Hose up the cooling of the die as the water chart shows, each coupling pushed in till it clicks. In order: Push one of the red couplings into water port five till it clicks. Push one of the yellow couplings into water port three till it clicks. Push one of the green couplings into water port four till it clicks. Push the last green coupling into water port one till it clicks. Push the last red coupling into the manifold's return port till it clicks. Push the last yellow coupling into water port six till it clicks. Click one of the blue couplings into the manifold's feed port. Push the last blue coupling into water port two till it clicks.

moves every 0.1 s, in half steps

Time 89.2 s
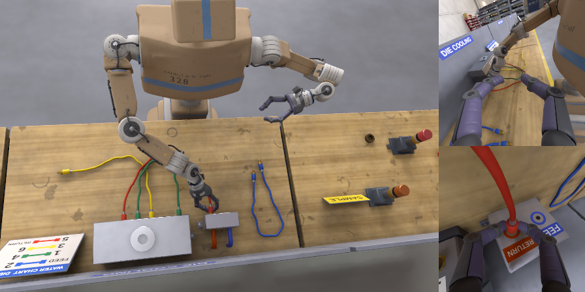C570 R542840294544571446588453509013t500485645i500515646e462772355 L585767376408524469475524594030t500524646i500477647e652786440

hold
hold
Rt500520490i500469484
Rt500507497i500489496
Rt500499500i500501500
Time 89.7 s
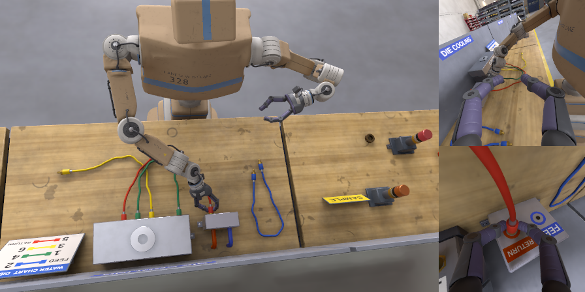C570 R542840294544571445588453509015t500484645i500516646e461773355 L585766376408524469475524594030t500524646i500477647e652787440

Rt500497500i500503500
Rt500495500i500504500
Rt500493500i500506500
Rt500495501
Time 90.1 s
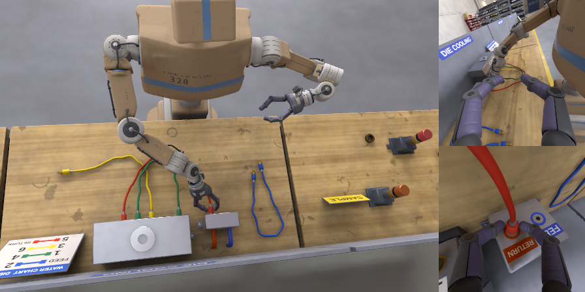C570 R542840295544571445588453509027t500478645i500521646e461773355 L585766376408524469475524594030t500524646i500477647e652787440

Ri500503500
hold
hold
R489472509e490480492
R477450516
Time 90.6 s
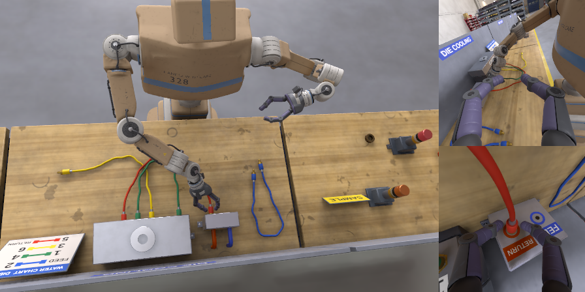C570 R541838295544571445588453509030t500476646i500523646e460771354 L585767376408524469475524594030t500524646i500477647e652787440

R444444524501502502500
R414446528505506501500
R394458528511514503500t500499500
R386472528517522506500e427472499
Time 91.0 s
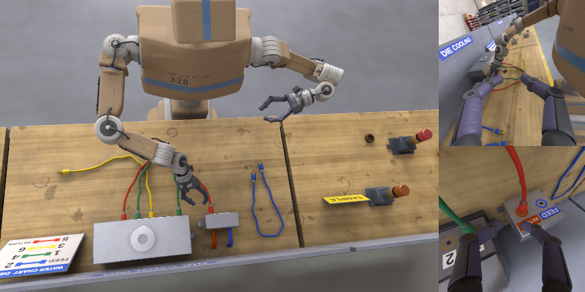C570 R524828301540574446589454503030t500476646i500523646e443765352 L585766376408524469475524594030t500524646i500477647e652787440

R388482527522528506500e445470502
R385486529523532507500e452472505
R385490529524534509500e462474506
R384492527522538510500e464462505
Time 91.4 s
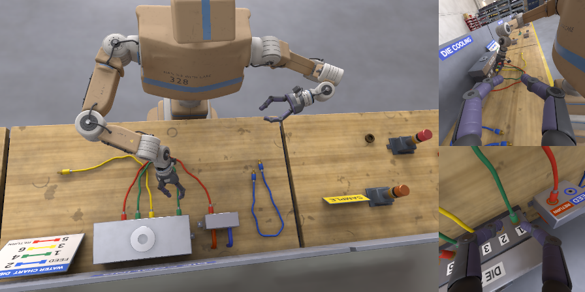C570 R500825307525584451588460476031t500476646i500523646e430759353 L585766376408524469475524594030t500524646i500477647e652787440

R385494529521538511500e466444506
R386492531521538511500e471428510
R384494532519538512500e471424515
R386496531517538513500e480428517
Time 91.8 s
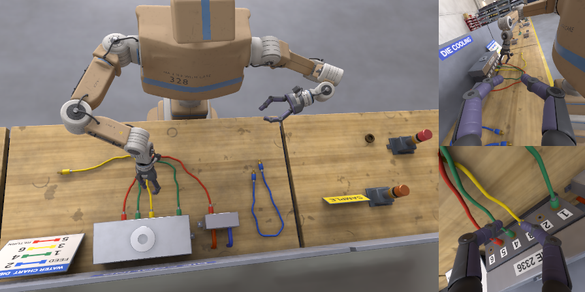C570 R475825313505591459580471447031t500476646i500523646e422745356 L585767376408524469475524594030t500524646i500477647e652787440

R385496529515540514500e482440517
R386498531513540513500e481456518
R386498531513540513500e473476518
R387498530511538514500e481478516
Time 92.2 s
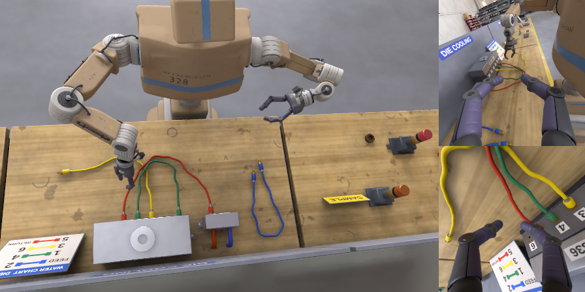C570 R449825319486594469563485424031t500476646i500523646e416735360 L585766376408524469475524594030t500524646i500477647e652787440

R386500531507540517500e483480515
R388500531506540518500e478496513
R388500531506538518500e484492512
R387500530504536519500e488488512
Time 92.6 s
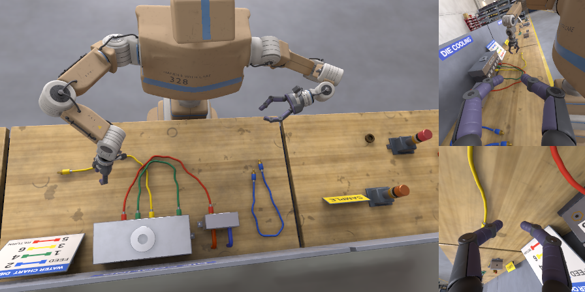C570 R424825326467592481539495408031t500476646i500523646e411732364 L585766376408524469475524594030t500524646i500477647e652787440

R386504531502536520500
R390512530501532518500
R396530529501524513500
R409550526501514509500
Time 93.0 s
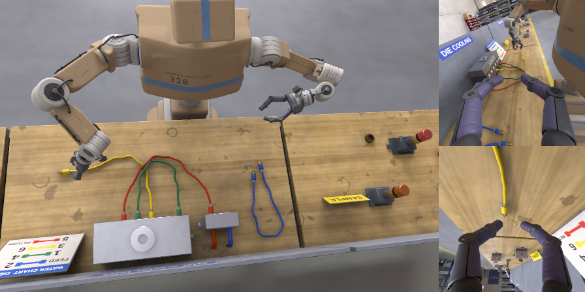C570 R400829332453588492517500401031t500476646i500523646e404735368 L585766376408524469475524594030t500524646i500477647e652787440

R435562520499508505500
R462564511
R484544505
R498522504
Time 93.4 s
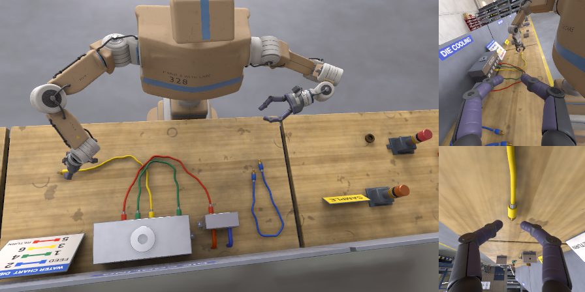C570 R390841334450587494513500401031t500476646i500523646e401744368 L585766376408525469475524594030t500524646i500477647e652787440

R502508503e499514498
R501502502
hold
hold
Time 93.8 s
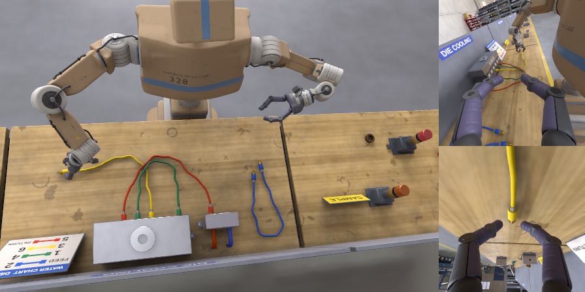C570 R390843335451587493513500401031t500476646i500523646e400745369 L585766376408524469475524594030t500524646i500477647e652786440

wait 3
R502496503
hold
R501498502
hold
hold
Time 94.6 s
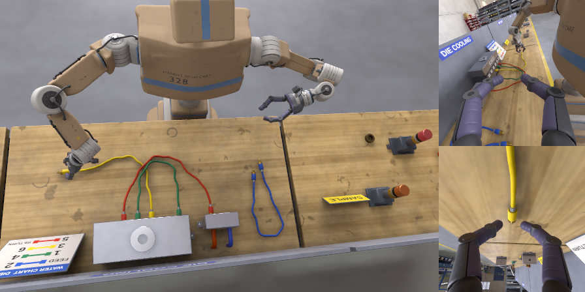C570 R391843335451587493513500401031t500476646i500523646e400745368 L585766376408524469475524594030t500524646i500477647e652786440

R493510500e499518498
R485524498501500502500e497530499
R483534499e499534498
R488534500t500501500e499530498
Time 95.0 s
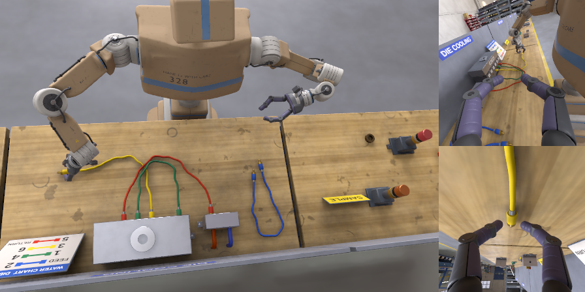C570 R388848334450586494513500401031t500476646i500523646e400750368 L585766376408525469475524594030t500524646i500477647e652787440

R494524501t500505499i500494499
R498514501t500501500i500499500
Rt500506499i500492498
Rt500499501i500501501
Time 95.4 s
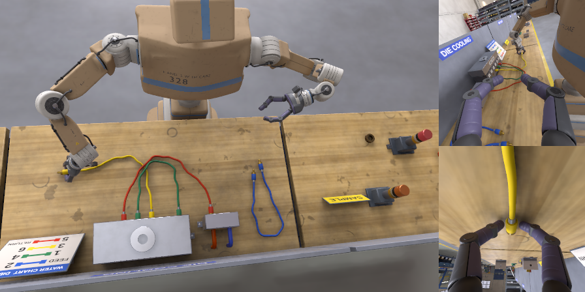C570 R388852334450586494513500401024t500479646i500520646e400753368 L585766376408524469475524594030t500524646i500477647e652787440

R499498503t500504501i500497501
Rt500504500i500498501
Rt500505500i500496500
Rt500505500i500495500
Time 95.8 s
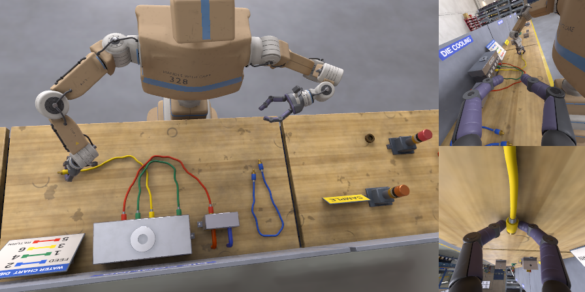C570 R388852334450586494513500401018t500483646i500518647e400753368 L585766376408524469475524594030t500524646i500477647e652787440

Rt500505498i500492497
Rt500515493i500476489
Rt500525486i500463478
Rt500521490i500469484
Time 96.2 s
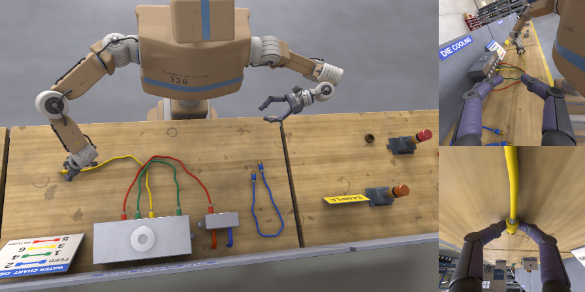C570 R388852334450586494513500401014t500485645i500516646e400753368 L585766376408524469475524594030t500524646i500477647e652786440

Rt500514494i500478490
Rt500511496i500482493
Ri500482492
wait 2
R503474501500498500500
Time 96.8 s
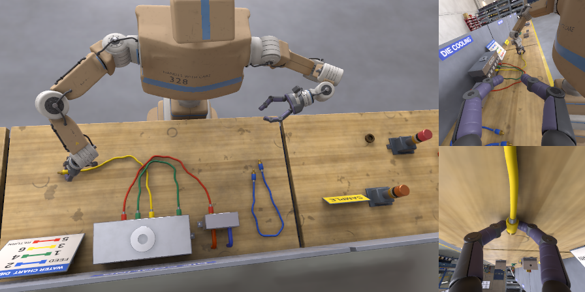C570 R388852334450586494513500401015t500484646i500516646e400753368 L585766376408524469475524594030t500524646i500477647e652787440

R508446498501494497500
R522426487503478494500
R539422475506458490500t500515493i500478490
R556434465507442489500t500518492i500474488
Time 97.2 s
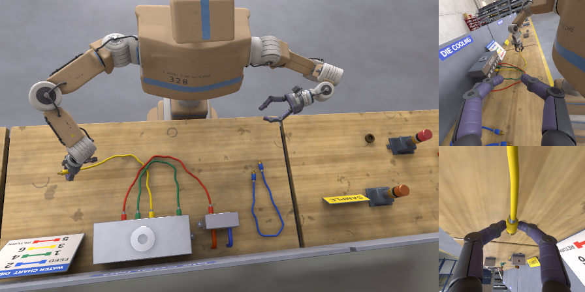C570 R393838330456589487531501405015t500484646i500516646e396745372 L585766376408524469475524594030t500524646i500477647e652787440

R564454460506434490500t500520490i500470485e498470508
R572470453504430491500t500522488i500467481e500478504
R574482452500430493500t500525487i500464479e500500500
R574492452497430495500t500526486i500462477e499512498
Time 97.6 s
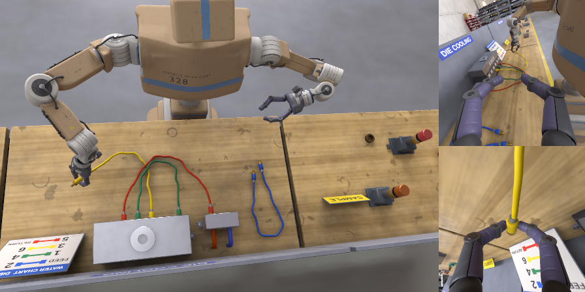C570 R409831320473592471574501432014t500485645i500516646e396741374 L585766376408524469475524594030t500524646i500477647e652786440

R574498452494430497500
R571502451490432499500
R571506447487430501500
R567514444484434505500
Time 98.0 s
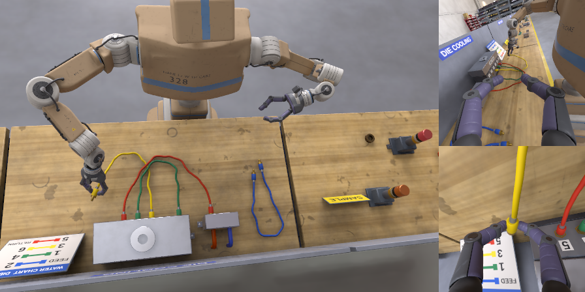C570 R426832308493590456598498479013t500485645i500516646e396744373 L585766376408524469475524594030t500524646i500477647e652787440

R561520443484440505500
R551526444488458503500
R538530450491478501500
R521524464496492500500
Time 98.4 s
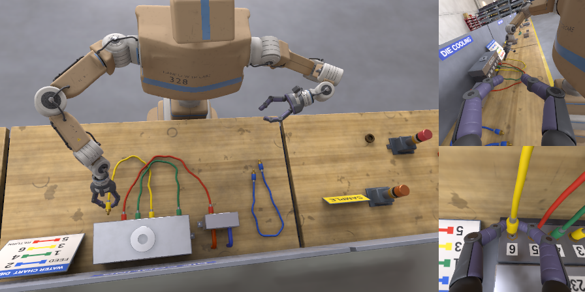C570 R437838295506586449599500511013t500485645i500516646e402749367 L585766376408525469475524594030t500524646i500477647e652787440

R506516483
R500506496t500523488i500465479
Rt500517492i500473486
Rt500511496i500481492
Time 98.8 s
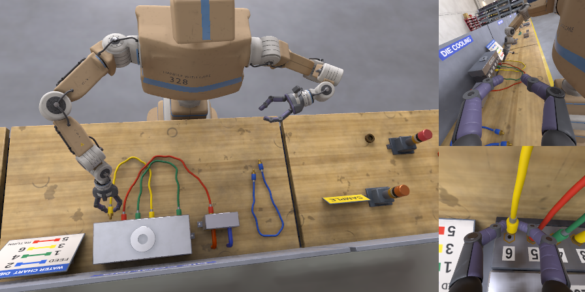C570 R439840293506585448599500512014t500485645i500516646e404751365 L585766376408524469475524594030t500524646i500477647e652787440

Ri500482493
Ri500482492
hold
R497498502
hold
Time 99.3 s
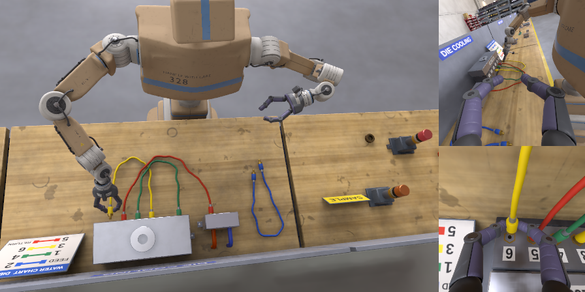C570 R438840293506585448599500512015t500484646i500516646e404751366 L585766376408524469475524594030t500524646i500477647e652787440

hold
hold
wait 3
R499494494503500501500
R499492487507500500500
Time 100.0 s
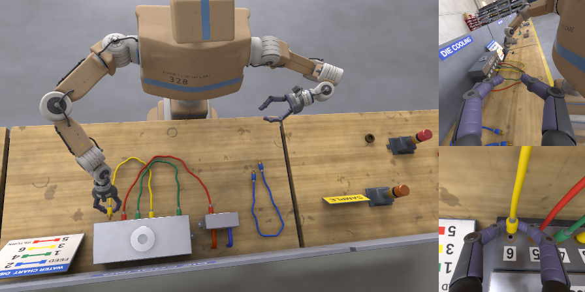C570 R438840291506586449599500512015t500484646i500516646e404751365 L585766376408524469475524594030t500524646i500477647e652787440

R501492486507500500500
R500494488
R499496491503502501500
R500498493
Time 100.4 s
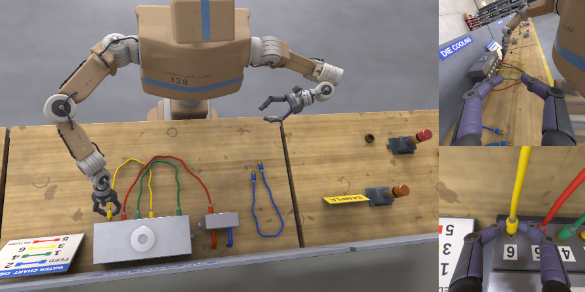C570 R438840288505588453599500511015t500484646i500516646e408750363 L585766376408524469475524594030t500524646i500477647e652787440

R500496493
R500496493
R500496488
R501498486
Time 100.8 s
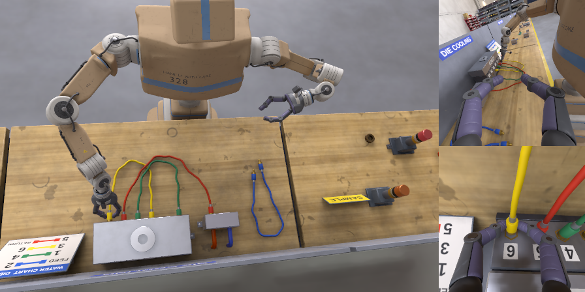C570 R438840286505588453599500511015t500484646i500516646e410751361 L585766376408524469475524594030t500524646i500477647e652787440

R500496484
R501496483t500515493i500478490
R501496483t500518492i500474488
R501494478497500499500t500520490i500471485
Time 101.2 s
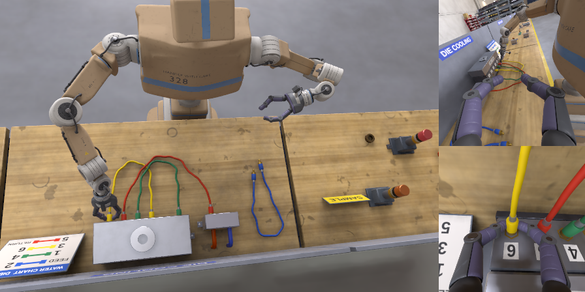C570 R439840284505588453599500511014t500485645i500516646e412752360 L585766376408524469475524594030t500524646i500477647e652787440

Rt500522489i500467482
Rt500525487i500464479
Rt500526486i500462477
R501496490
hold
R501496495
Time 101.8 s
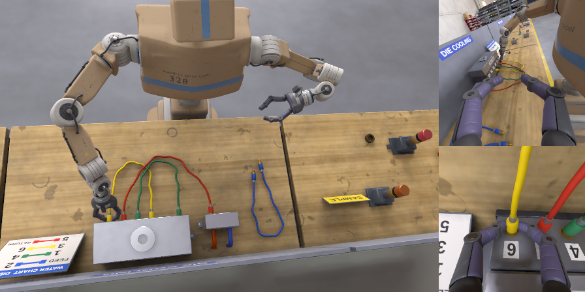C570 R439840283505588453599500511013t500485645i500516645e413752360 L585766376408524469475524594030t500524646i500477647e652786440

R501496497
R499496503
R500496507
hold
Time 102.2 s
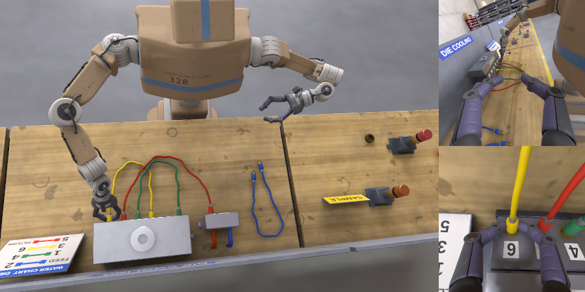C570 R439840284505588452599500511013t500485645i500515646e412752360 L585766376408524469475524594030t500524646i500477647e652786440

hold
Rt500518492i500473487
Rt500506498i500490497
Rt500499500i500501500
Rt500497500i500503500
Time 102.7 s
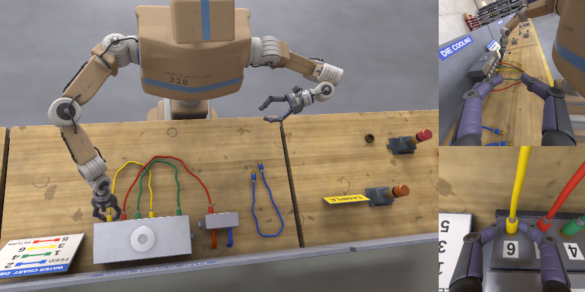C570 R439839284505588452599500511017t500483646i500517646e411751360 L585766376408524469475524594030t500524646i500477647e652787440

Rt500496500i500505500
Rt500494500i500506500
hold
hold
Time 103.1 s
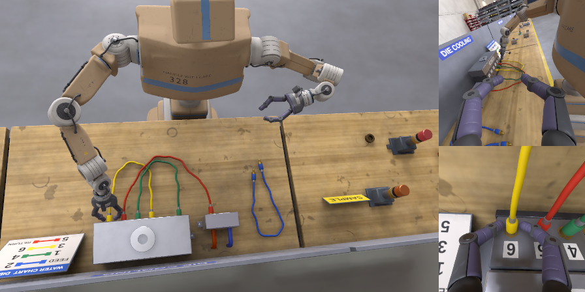C570 R439839284505588452599500511029t500477646i500523646e411751361 L585766376408524469475524594030t500524646i500477647e652787440

hold
hold
R500474512500498500500
R498448524501490502500
R500438551506470503500
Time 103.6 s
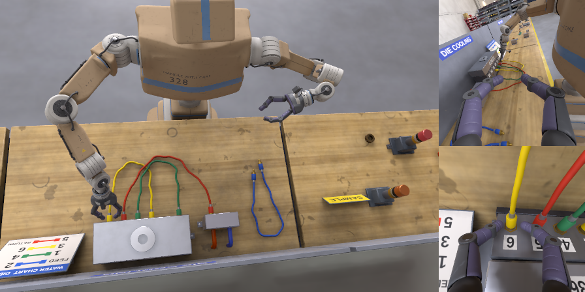C570 R439834286506588453599501514030t500476646i500523646e408748362 L585766376408524469475524594030t500524646i500477647e652787440

R504442577509450504500
R505458595509440504500
R507472603509436504500
R508478607508434502500
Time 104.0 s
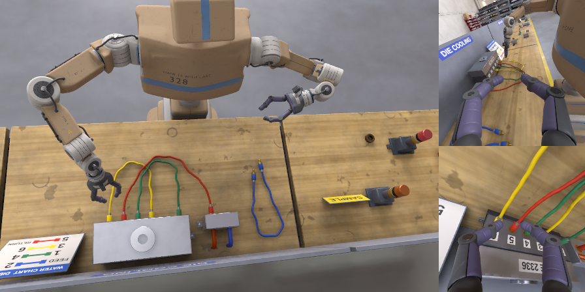C570 R440825306520591464585502553030t500476646i500523646e396741373 L585766376408524469475524594030t500524646i500477647e652787440

R506480601504440500500e458492551
R506482592503454498500e465492546
R506484578502470496500
R504488554502484499500
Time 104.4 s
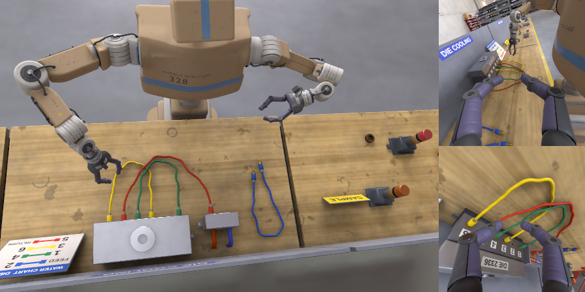C570 R442821325532591474562501579030t500476646i500523646e387740385 L585766376408524469475524594030t500524646i500477647e652786440

R502492531502494499500
R501496513502498499500
R500498504
hold
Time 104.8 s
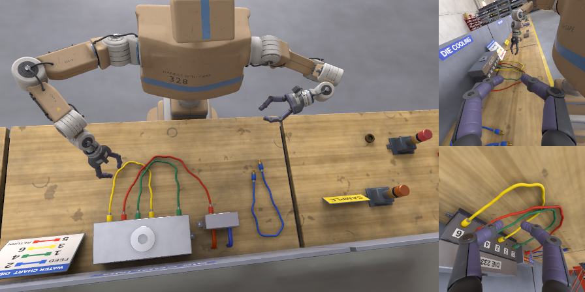C570 R442821329533591476560500580030t500476646i500523646e385741387 L585766376408524469475524594030t500524646i500477647e652786440

hold
B500500499
B499502492
B497505478
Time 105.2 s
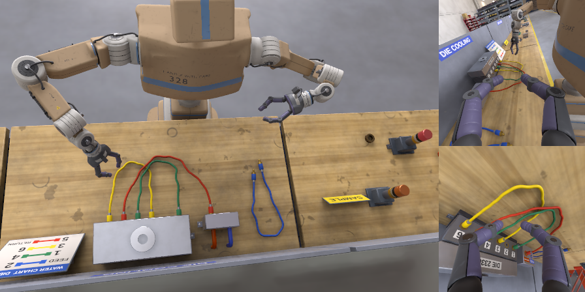C570 R441821331532591475561500579030t500476646i500523646e385741388 L584766375408525471476524594030t500524646i500477647e652786439

B495508462
B494510449
B493513439
B492514434
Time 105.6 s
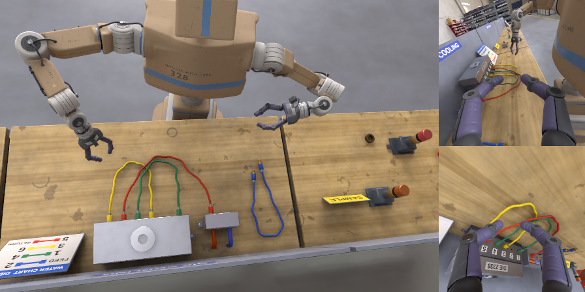C570 R429821348528591470573500568030t500476646i500523646e384741410 L578766368404525486492524597030t500524646i500477647e655786422

B492515431
B492514433
B493512441
B494510451
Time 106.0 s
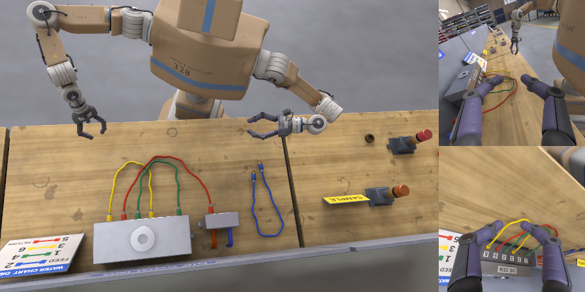C570 R420821370522591465585500553030t500476646i500523646e387741441 L570766361403524505511524596030t500524646i500477647e656786398

B495508463
B498504480
hold
R498498501
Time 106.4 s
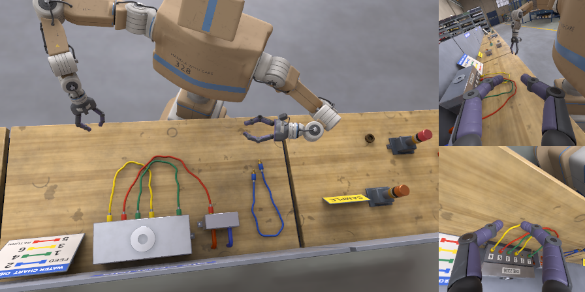C570 R418821376520591464588500548030t500476646i500523646e390741451 L567766359404524510516524596030t500524646i500477647e654786389

hold
hold
hold
hold
hold
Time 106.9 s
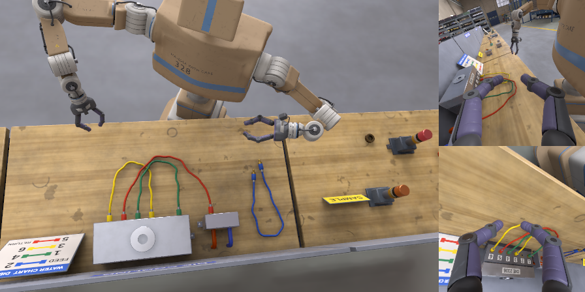C570 R418821376520591464587500548030t500476646i500523646e390741451 L567766359404524510516524596030t500524646i500477647e654786390

L505524504e508500521
L510554506e511508542
L517584506e513508557
L523606503
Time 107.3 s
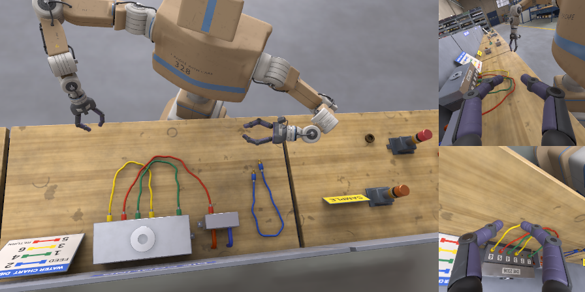C570 R418821376520591464587500549030t500476646i500523646e390741451 L569777360403524510516524596030t500524646i500477647e656788398

L524618502499500498500
L526618501492504498500
L523598500467514492500
L518574499443524487500
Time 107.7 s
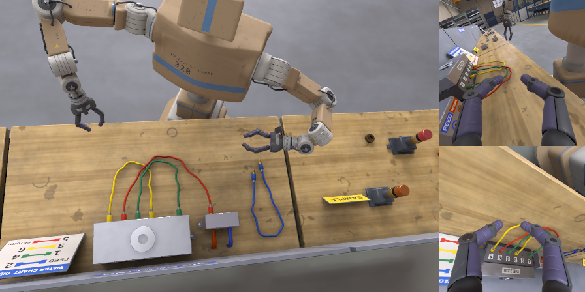C570 R418821376520591464587500548030t500476646i500523646e390741451 L575802360404526512521534592030t500524646i500477647e657788405

L512552497431530485500
L510536497427536487500
L508530498426542488500
L510528497427544490500
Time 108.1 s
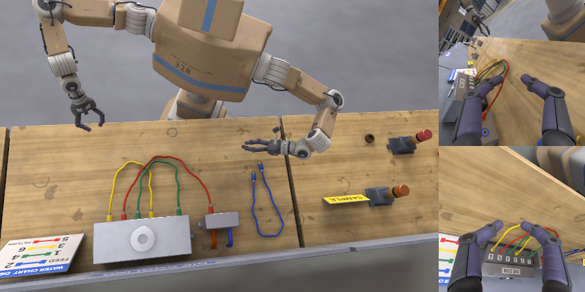C570 R418821375520591464587500548030t500476646i500523646e390741451 L577813359411543518545571554030t500524646i500477647e660780398

L509528495430548492500
L509528495435550492500
L509526495436552494500
L507524496440554496500e495434452
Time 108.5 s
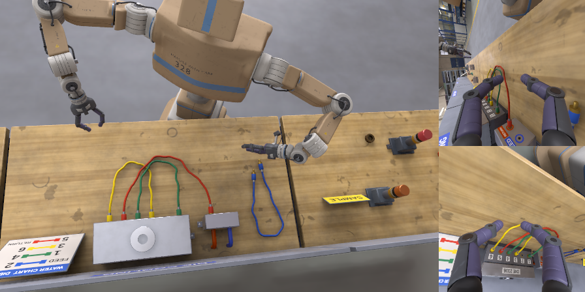C570 R418821375520591464587500548030t500476646i500523646e390741451 L579820357422558524559581494030t500524646i500477647e661767388

L508520498451546496500
L510514497466534497500
L508512498471530498500
L504512500471532498500
